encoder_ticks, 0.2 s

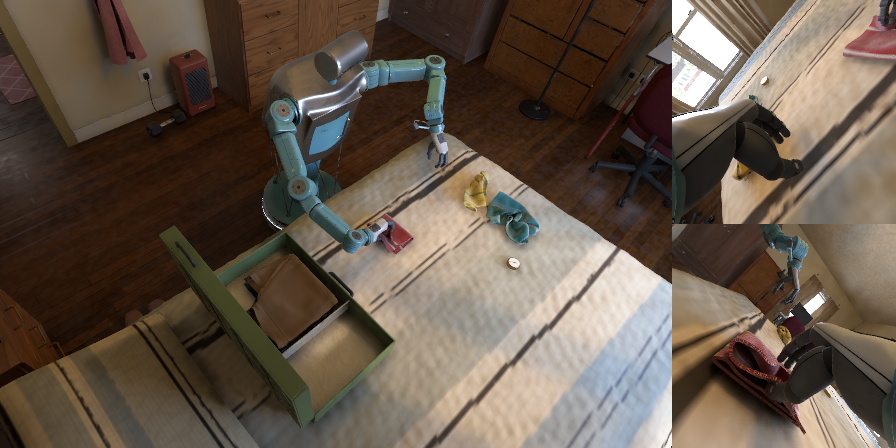R joints 77 21 -51 37 124 -76 -99, 663 -118 43, 8 53 -84, -1 84 53, 36, tips 15 21 124, 21 72 125, 4 72 125. L joints 116 66 -99 120 63 -63 53, 567 267 146, -4 0 -100, -99 14 4, 40, tips 15 -20 124, 21 -74 125, 4 -74 125. Torso joints 113. Base. Camera 1235 -1018 1409, -42 45 -79, 66 75 7
2929,2291,1463,2472,3454,1188,922,36,15,21,124,21,72,125,4,72,125,3363,2797,923,3414,2770,1332,2655,40,15,-20,124,21,-74,125,4,-74,125,113,0,0,2048

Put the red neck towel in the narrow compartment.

2934,2306,1451,2497,3434,1198,942,36,15,21,124,21,73,125,4,72,125,3363,2797,923,3414,2770,1332,2655,40,15,-20,124,21,-74,125,4,-74,125,113,0,0,2048
